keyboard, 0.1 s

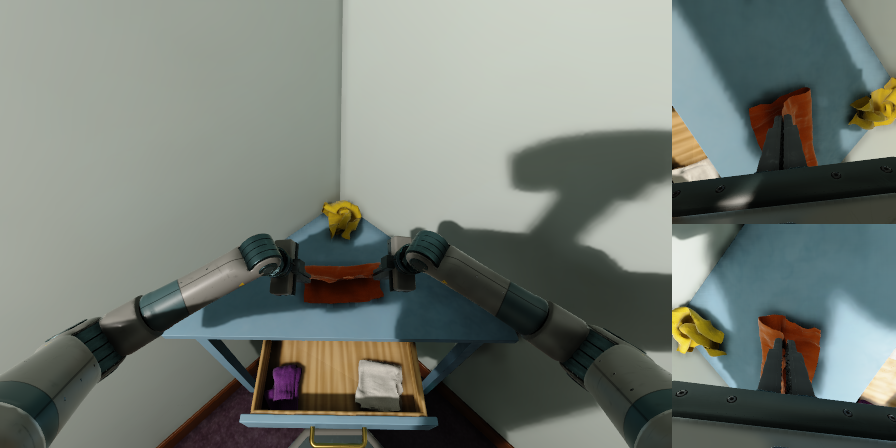R 122 719 436, -25 91 34, -2 35 -94, 7. L -87 721 425, 26 91 32, 2 -34 94, 2. Base. Head 0 49. Camera 1596, 0 75 66, 100 0 0

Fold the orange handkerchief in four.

R> f6 s4 i1 x2 L> f5 s4 i1 x2
